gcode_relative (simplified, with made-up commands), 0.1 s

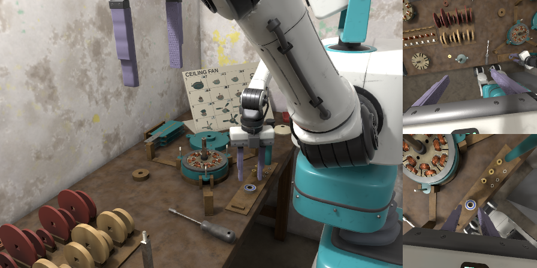R 313 -140 65, 1 -1 -100, -87 -50 0, 50. L 362 251 492, 0 0 -100, 0 -100 0, 128. Base. Camera 18 726 626, 43 -80 -41, -89 -46 -3

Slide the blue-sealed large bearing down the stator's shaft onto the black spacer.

T1 G91 G1 X-0.7 Y-0.1 Z-0.9
